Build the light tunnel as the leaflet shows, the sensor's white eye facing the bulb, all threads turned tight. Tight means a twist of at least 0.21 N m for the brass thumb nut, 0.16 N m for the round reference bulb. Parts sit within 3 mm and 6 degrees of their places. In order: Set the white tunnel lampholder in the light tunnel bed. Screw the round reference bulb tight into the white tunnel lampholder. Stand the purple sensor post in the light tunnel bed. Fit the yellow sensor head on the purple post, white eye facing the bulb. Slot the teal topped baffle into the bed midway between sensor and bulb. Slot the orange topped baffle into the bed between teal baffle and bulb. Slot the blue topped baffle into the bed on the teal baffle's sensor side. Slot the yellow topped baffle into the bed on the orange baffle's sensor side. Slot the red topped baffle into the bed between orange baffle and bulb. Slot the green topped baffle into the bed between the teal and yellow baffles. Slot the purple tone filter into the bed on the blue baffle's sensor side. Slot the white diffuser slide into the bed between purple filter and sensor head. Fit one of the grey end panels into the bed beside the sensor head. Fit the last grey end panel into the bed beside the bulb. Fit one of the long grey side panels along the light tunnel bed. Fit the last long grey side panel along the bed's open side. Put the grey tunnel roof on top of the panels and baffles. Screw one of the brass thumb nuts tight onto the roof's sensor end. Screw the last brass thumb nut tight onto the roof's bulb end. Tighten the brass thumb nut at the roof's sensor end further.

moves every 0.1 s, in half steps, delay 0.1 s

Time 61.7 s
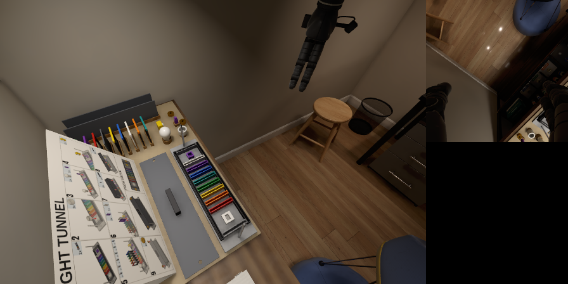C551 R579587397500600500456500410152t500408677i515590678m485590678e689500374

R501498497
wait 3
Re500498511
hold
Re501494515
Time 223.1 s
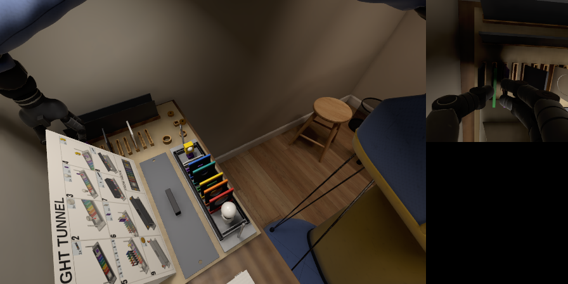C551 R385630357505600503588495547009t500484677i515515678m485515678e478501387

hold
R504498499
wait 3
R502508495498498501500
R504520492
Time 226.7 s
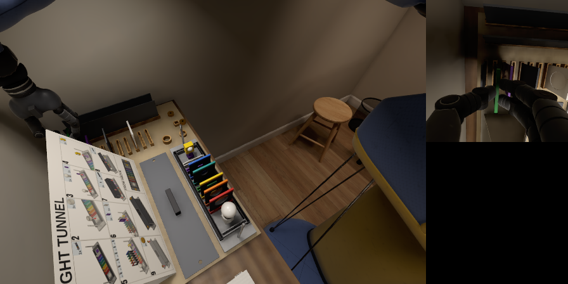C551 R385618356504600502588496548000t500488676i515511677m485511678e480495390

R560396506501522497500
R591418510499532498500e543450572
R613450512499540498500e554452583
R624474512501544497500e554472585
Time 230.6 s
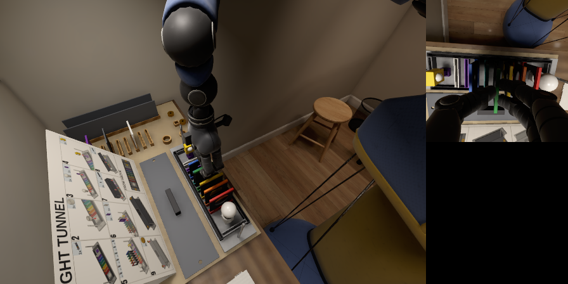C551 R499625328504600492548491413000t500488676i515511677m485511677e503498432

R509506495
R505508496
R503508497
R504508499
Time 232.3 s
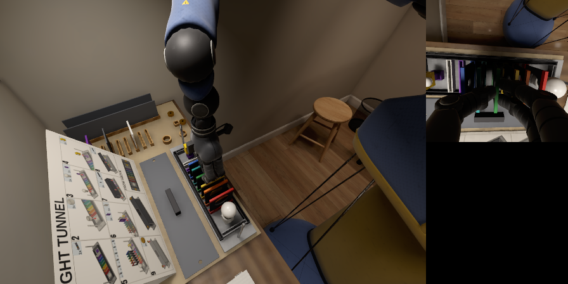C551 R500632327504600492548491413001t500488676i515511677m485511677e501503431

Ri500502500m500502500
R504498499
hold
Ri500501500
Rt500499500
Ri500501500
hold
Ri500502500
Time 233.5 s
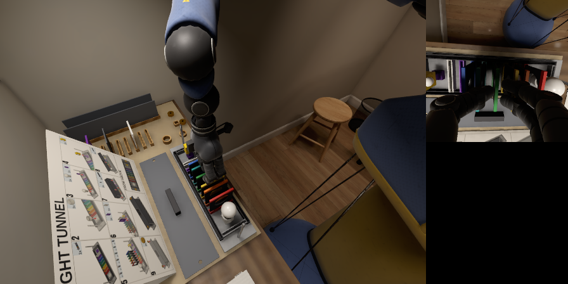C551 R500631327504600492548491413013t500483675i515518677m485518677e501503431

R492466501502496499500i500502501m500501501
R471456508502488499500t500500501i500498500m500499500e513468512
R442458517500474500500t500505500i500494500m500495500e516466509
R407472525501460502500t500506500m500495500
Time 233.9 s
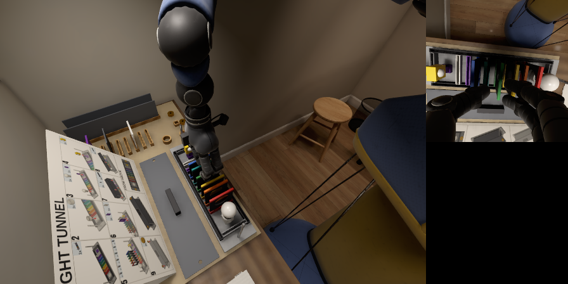C551 R496623329505600493553491416021t500477677i515520678m485520678e502498432

R386486533503452501500t500502499i500499499m500499500
R379492536503450501500t500507498i500495498m500496499e494486489
R378494534503448501500t500501500i500499500m500499500e486486480
R380494533503448501500t500506498i500495499m500495499e482486475
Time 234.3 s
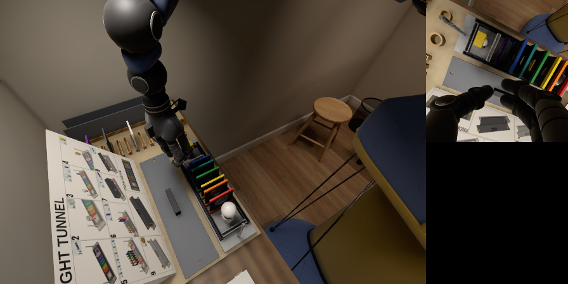C551 R471621336507600495579491439010t500483676i515516677m485516678e503493431

R380496533501448502500t500509496i500492497m500492497e477490466
R380496533501448504500t500499500i500500501m500500501e476488464
R380498533501448504500t500496502e471490455
R380498533501448504500i500505502m500504502e469490450
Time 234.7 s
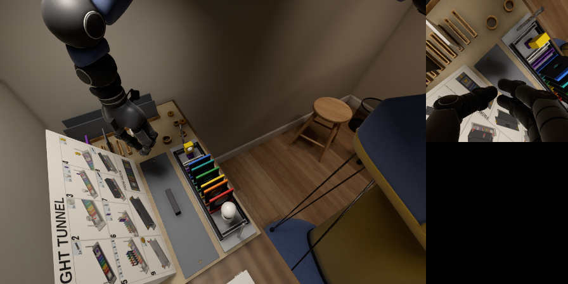C551 R445621344508600498596492474001t500488674i515511677m485512677e498490425

R378498534501448504500e468490446
R380498533501448504500i500501500e462498437
R381500535501448504500e462508437
R383504534501450504500e461532440
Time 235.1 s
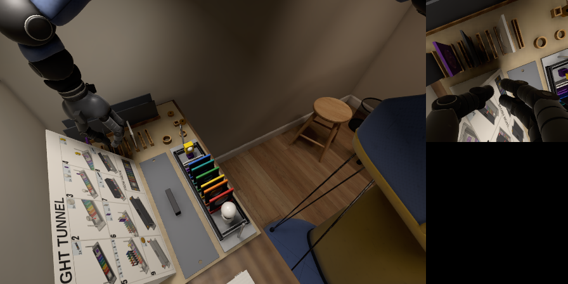C551 R418621352508600500599492512009t500484676i515515678m485514678e491488413

R392512531501454504500e462536437
R407520525501460504500e463536433
R431526516501470504500e471546451
R463536509501482504500e482552475
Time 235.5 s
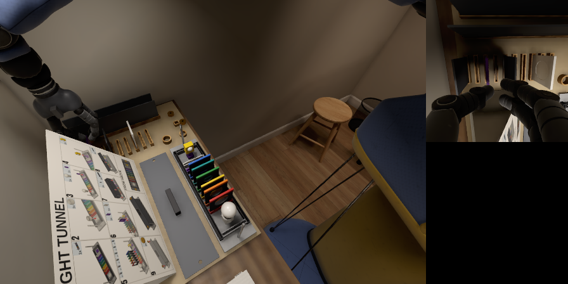C551 R396624359507600502590493543009t500484676i515515678m485514678e484493399

R489536504501492504500
R499518498
hold
R503496497
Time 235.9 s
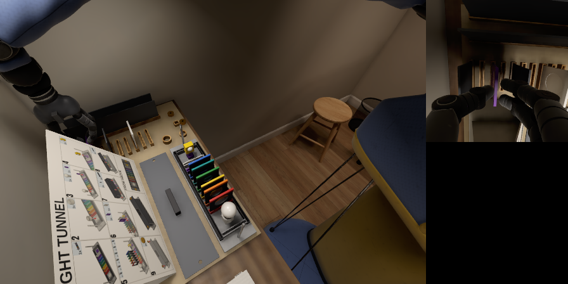C551 R392630360505600503588494548009t500484676i515515678m485514678e481499396

hold
R504504499
R504516499
R504522499499498503500
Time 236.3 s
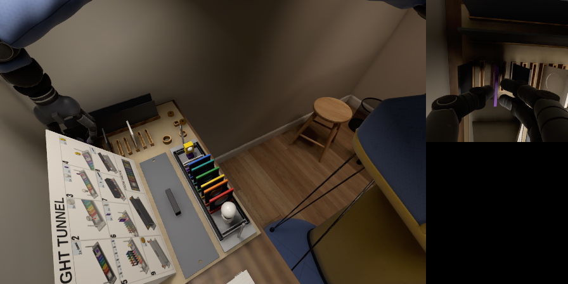C551 R393631360505600503588494548009t500484676i515515678m485514678e481500396

R502518499
R504510499
hold
hold
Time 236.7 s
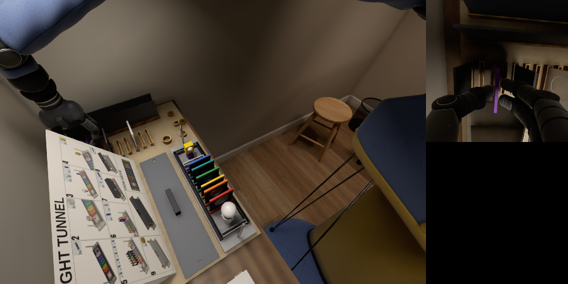C551 R393635360504600502587495549009t500484676i515515678m485514678e481502397

R502496499
Rt500505500i500495500m500495500
hold
Rt500505500i500495500m500494500
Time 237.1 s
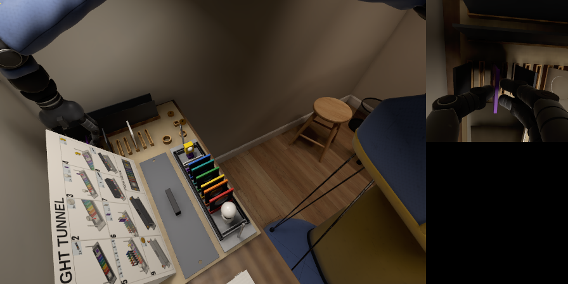C551 R392635361504600502587495549005t500485677i515513678m485513678e481502397

Rt500501499i500499499m500498499
Rt500508496i500494497m500494497
Rt500515493i500489495m500489495
Rt500519491i500486494m500485493
hold
Ri500486494m500485493
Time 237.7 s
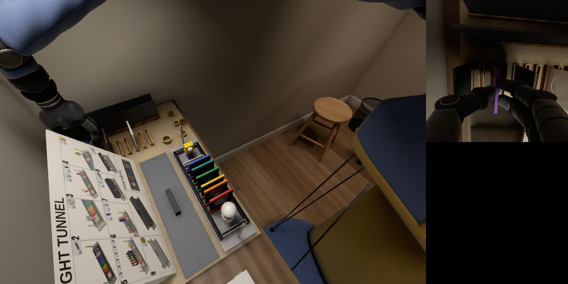C551 R392635361504600502587495549000t500488676i515511678m485511678e481502397

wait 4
R504494499
hold
hold
hold
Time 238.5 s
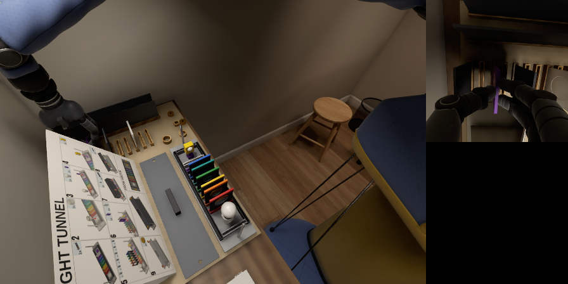C551 R393635361504600502587495549000t500488676i515511678m485511678e482502397

R504472499
R504440499
R507404502500504500500
R517382506502508499500
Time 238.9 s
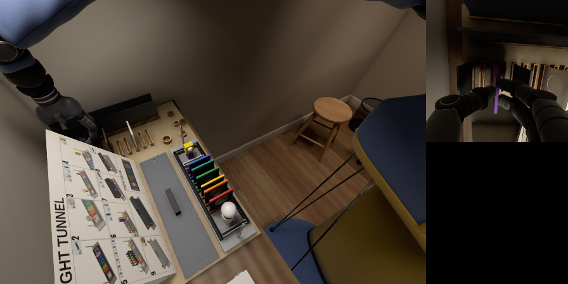C551 R393629361504600502587496549000t500488676i515511678m485510678e482499398

R543386518501520497500
R571410532501534497500e540458564
R600450536501548497500e554480589
R621480522499558498500e559502598
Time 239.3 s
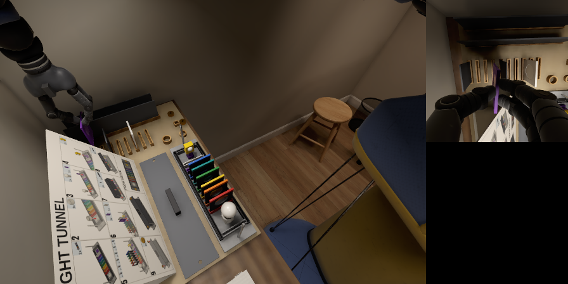C551 R401608365504600502593495535000t500488676i515511678m485510678e490487410

R632496499499562496500e556516588
R633498479501564496500e546496562
R632498465501562496500e542492551
R632498458499560496500e539508550
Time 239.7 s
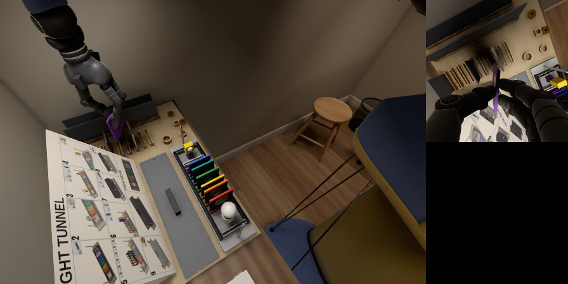C551 R427605365505600500600495492000t500488676i515511678m485510678e503485429

R631500461499560496500e541520553
R631500463499560496500e539522550
R631506461497560497500e538522546
R630512459496560495500
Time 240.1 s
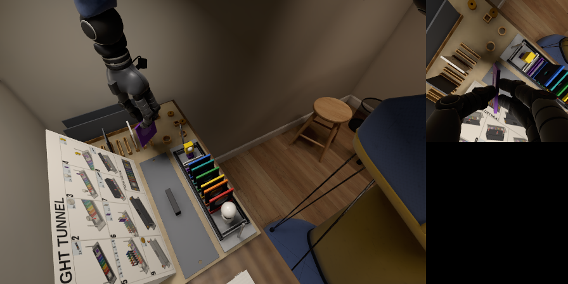C551 R454605357505600498587494450000t500488676i515511678m485510678e512487440

R620522463496556495500
R607532465497550497500
R589550470499540496500e509532518
R568560477499530496500
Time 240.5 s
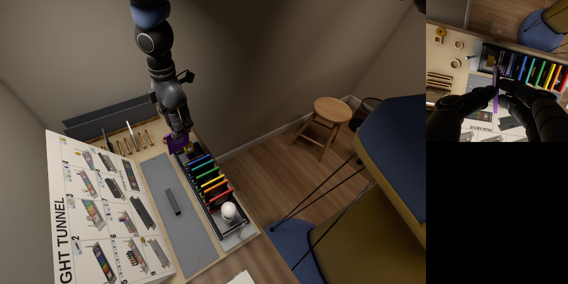C551 R479610349504600494560493420000t500488676i515511678m485510678e518493447

R539562486499516498500
R517554494497506499500
R506530498
R504508499
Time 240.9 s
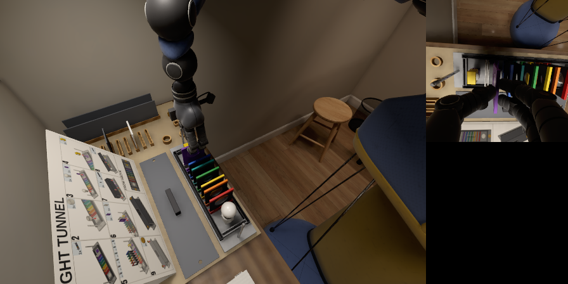C551 R488623346505600493547492412000t500488676i515511678m485510678e516500447

hold
hold
hold
hold
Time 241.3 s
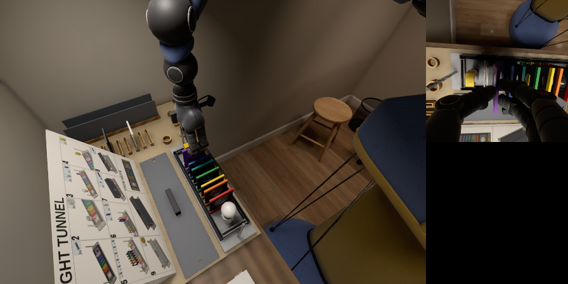C551 R489624346505600492547491412000t500488676i515511678m485510678e516501447

R499498498
hold
hold
hold
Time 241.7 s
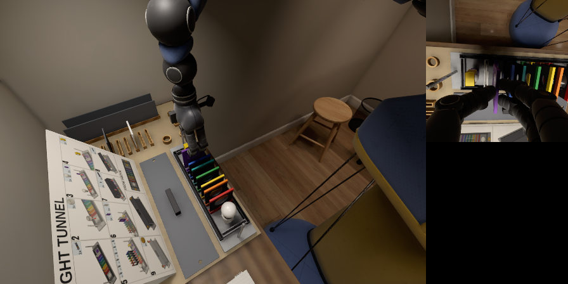C551 R488624346505600492547491412000t500488676i515511678m485510678e516501447

R505498496
R507502495
R509504497499498498500
R509504497
R509504497
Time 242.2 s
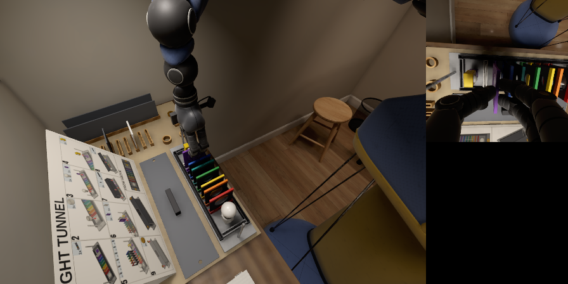C551 R489625346506600492548490413000t500488676i515511678m485510678e516501447

R508504497498500501500
R506506498
R504506499
R501506497
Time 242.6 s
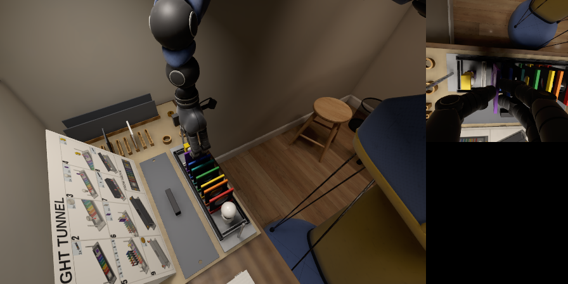C551 R490627346506599491548489413000t500488676i515511678m485510678e516502447

R501506497
R503508497
R504506499e503500501
R502506499
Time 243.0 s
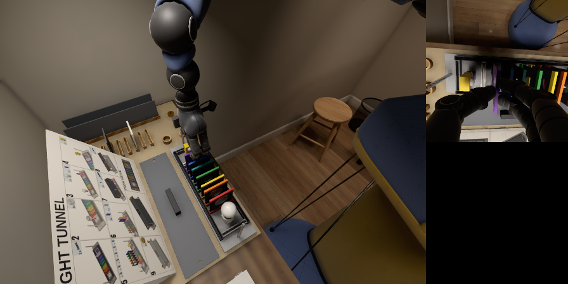C551 R490629346506599491548489413000t500488676i515511678m485510678e516504447

R501506497
R503506497
R503508497
R502506499
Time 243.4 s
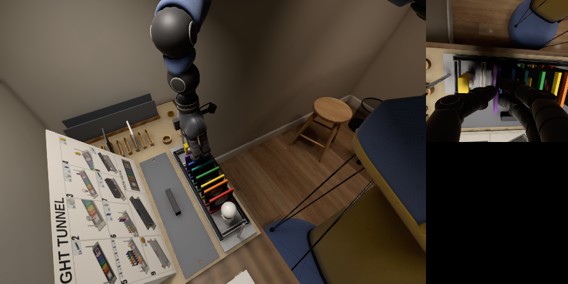C551 R490631346506599491548489413000t500488676i515511678m485510678e515504446

R502500499
hold
hold
hold
hold
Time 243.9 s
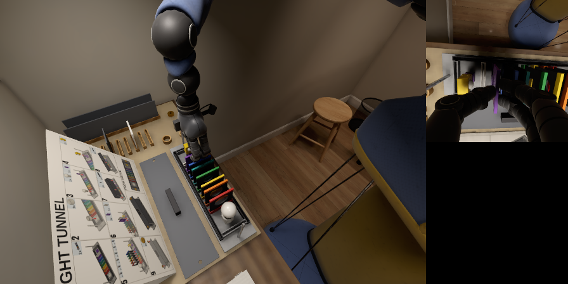C551 R490632346506599491548489413001t500488676i515511678m485511678e515504446

Rt500514494i500489496m500489496
Rt500505498i500496499m500496499
Rt500499500i500501500m500501500
Rt500498500i500502500m500502500
Rt500498500i500502500
hold
Rm500501500
Ri500501500
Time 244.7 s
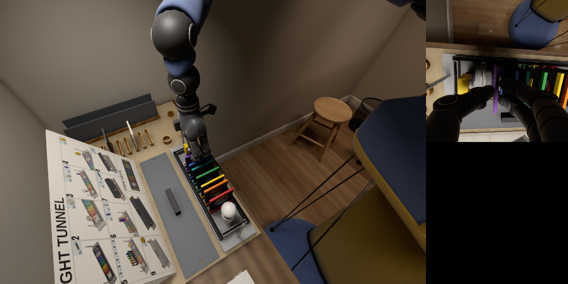C551 R490632346506599491548489413006t500485677i515513678m485513678e515504446

hold
Ri500502500
hold
Ri500502500
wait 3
R503498497
hold
R504498499
hold
hold
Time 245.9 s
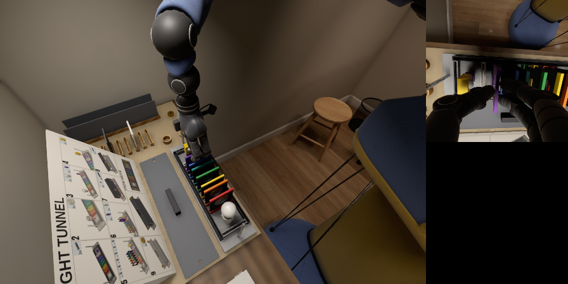C551 R490632346506599491548489413006t500485677i515514677m485513678e515504447

R503498497
R503496497t500496500i500506501m500507500
R503492497i500507501m500508500
R503484497t500496500i500508501m500509500
R503476497i500507501m500507500
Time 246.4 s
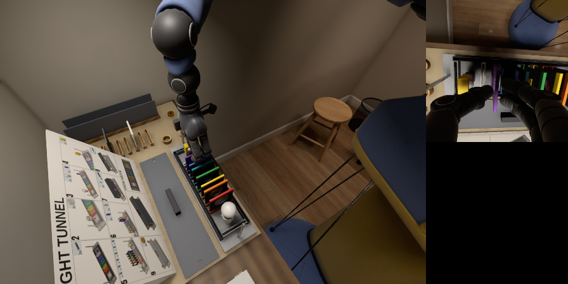C551 R490631346506599491548489413013t500481677i515517678m485517677e515504447

R494470502500494500500
R480464509502484499500i500499500m500499500
R455470523502468499500t500503500i500495500m500496501
R427482533503450501500i500494500e492480490
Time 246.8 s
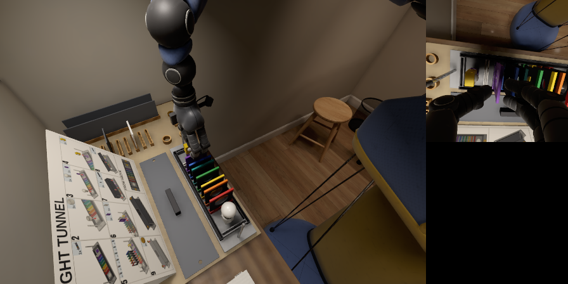C551 R487625347507599492555490417019t500480677i515522678m485522678e516501447

R409494542503438501500i500494500m500495500e486478486
R406498545503434501500t500502499i500498499m500498499e482480481
R406498545503432503500t500507498i500495498m500494498
R406494545501432504500t500501500i500499500m500498500
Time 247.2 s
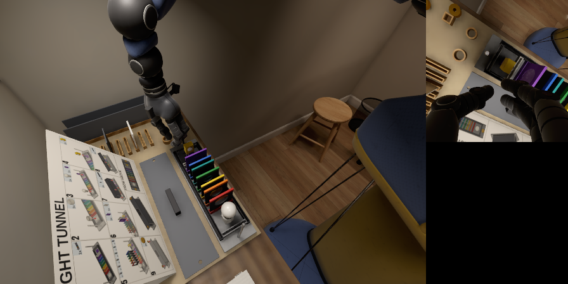C551 R468624357509599496586490450010t500484676i515516678m485517678e514497444

R408496544501432504500t500499501
R408498544501432504500e475486471
R408498544502432506500e473484467
R405500543500434506500e473488467
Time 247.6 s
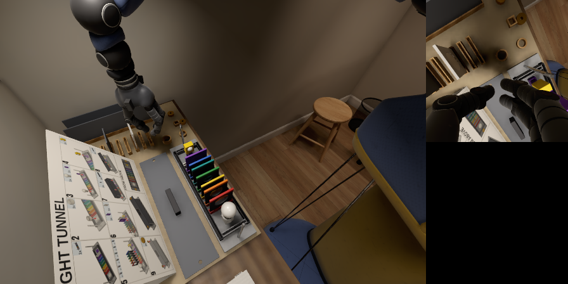C551 R447624367509600500600491498008t500484677i515515678m485515678e509494438

R413502540499438504500e473494467
R422506537501444504500e473496467
R442516528501456504500e478510476
R465526515499474504500e486536492
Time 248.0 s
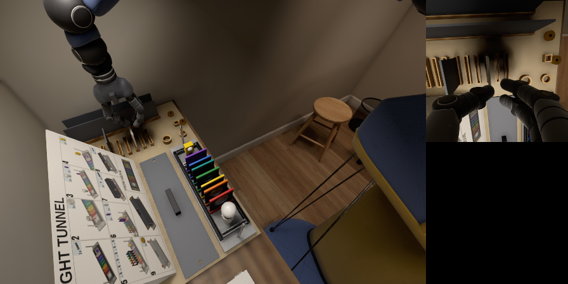C551 R429626376507600502591493540009t500484677i515515678m485515678e503491431

R488526507501488502500e491542499
R499514503e496528501
hold
hold
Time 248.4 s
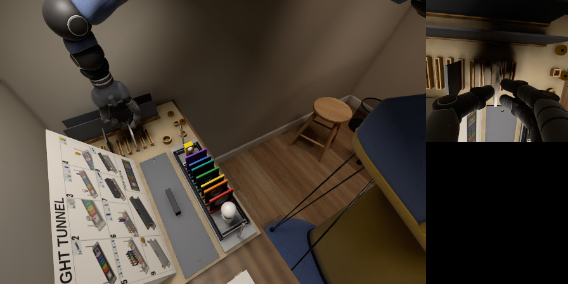C551 R425631378506600503587494548009t500484677i515515678m485515678e501497430

R503494497
hold
R501498497
R502510499499500503500
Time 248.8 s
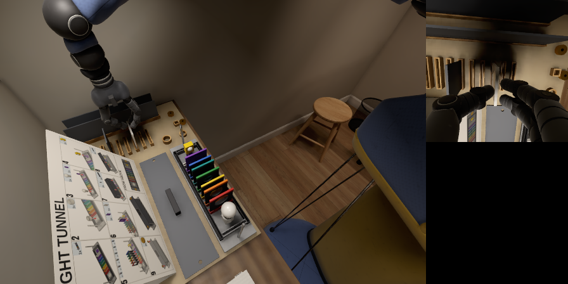C551 R426630378505600503587494548009t500484677i515515678m485515678e502497430

R504518501
R504518501
R501512497
R503506497
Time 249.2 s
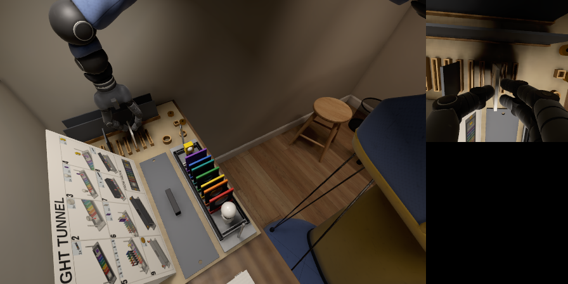C551 R426634379505600502588495548009t500484677i515515678m485515678e502499431

hold
hold
Rt500504500i500495500m500496500
Rt500505500m500495500
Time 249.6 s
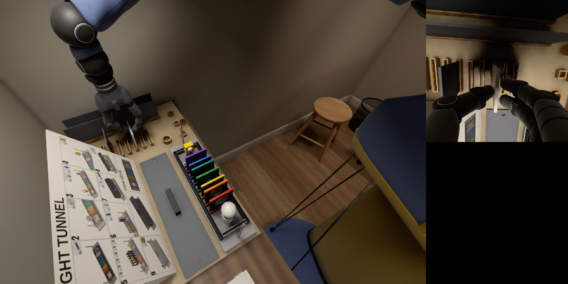C551 R426635378504600502588495548009t500484677i515515678m485515678e502499431

Rt500505500i500494500m500495500
Rt500499500i500499500m500495500
Rt500507497i500494498m500495498
Rt500515493i500489495m500490495
Rt500521490i500485493m500487493
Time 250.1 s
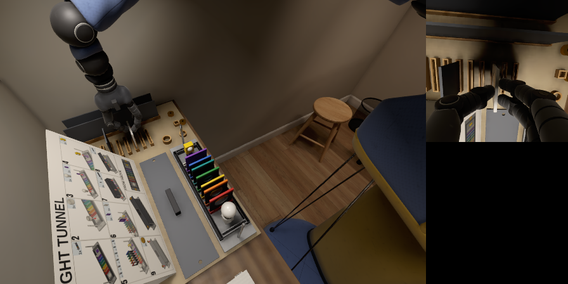C551 R426635378504600502588495548002t500486677i515511679m485511678e502499431

hold
Ri500485493m500486494
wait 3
R502472499
R502444499
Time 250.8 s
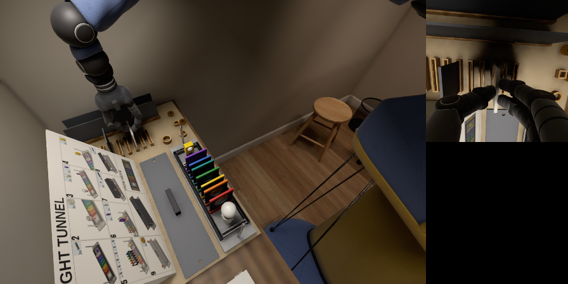C551 R426635378504600502588495548000t500488676i515510678m485511678e502499431

R505408496500502500500e510462505
R508386493502504499500e515448505
R514374486502512499500e517444505
R525380476502522499500e517452505
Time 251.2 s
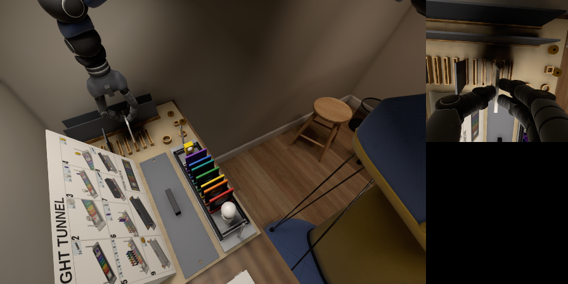C551 R426618378504600502588496547000t500488676i515510678m485511678e505491433

R543414459502540499500e512470504
R562454441501558497500e508470497
R577482436499568496500e507482502
R583492442499570496500e511500513
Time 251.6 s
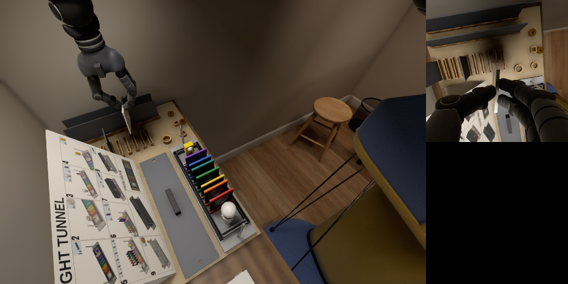C551 R434600370504600502598495521000t500488676i515510678m485511678e509482435

R590500455499570496500e518516525
R595500463499570498500
R599498473497570499500
R602500476497568497500
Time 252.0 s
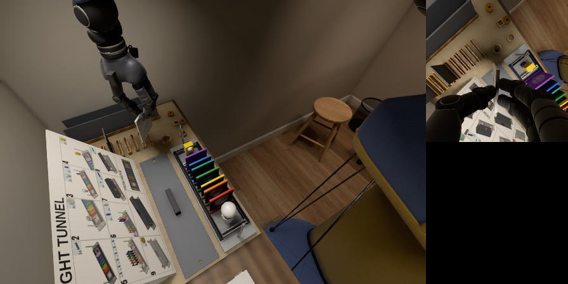C551 R452600360505600499595494470000t500488676i515510678m485511678e513483440

R603506478497568497500e536526540
R601516478497568497500e534524534
R589540480497560497500
R572562482497548497500
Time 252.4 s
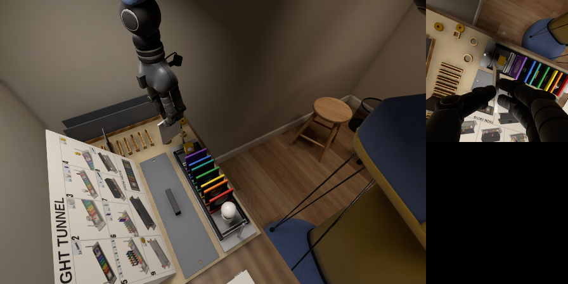C551 R473601355504600495569493428000t500488676i515510678m485511678e521487448

R547578489497532499500
R527582492499518498500
R513572495
R505554496
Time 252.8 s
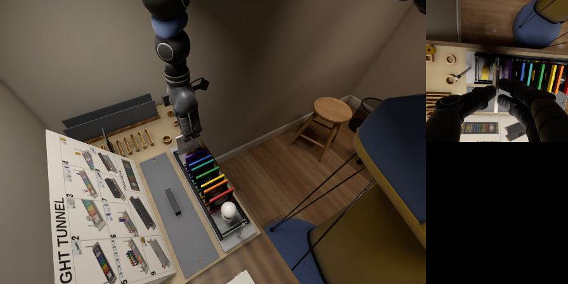C551 R484617353504600493548492412000t500488676i515510678m485511678e521497450

R504528499498500501500
hold
hold
hold
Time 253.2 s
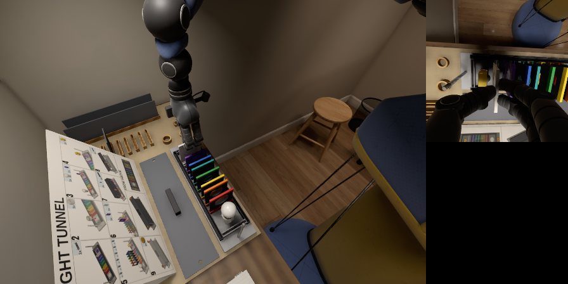C551 R485625353504600492547491412000t500488676i515510678m485511678e520501450

hold
hold
R501496497
R501496497
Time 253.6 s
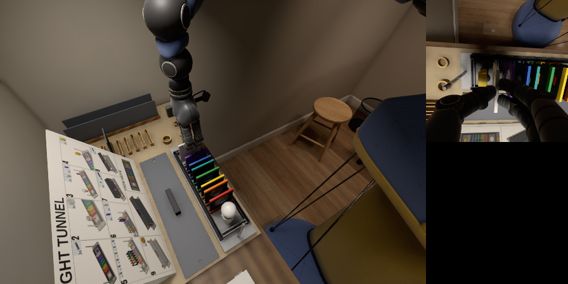C551 R485625353504600492547491412000t500488676i515510678m485511678e520501450

hold
R501498497
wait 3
R508500497
R511502496499500498500
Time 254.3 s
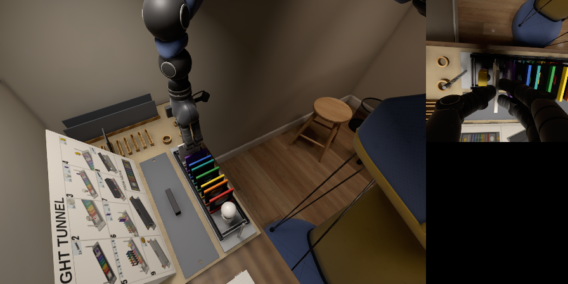C551 R484625352504600492547491412000t500488676i515510678m485511678e520501450

R511502496497502499500
R509502495497502499500
R507504495
R505506496
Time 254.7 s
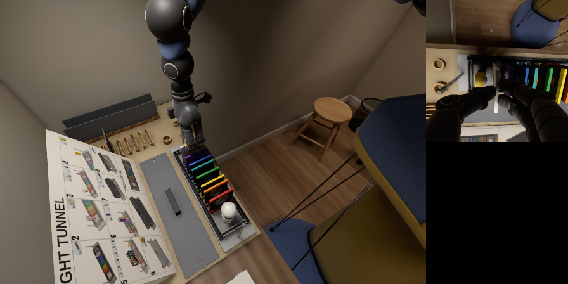C551 R486626352505599491546490412000t500488676i515510678m485511678e520502451

R503506497
R504506499
R504508499
R504508499
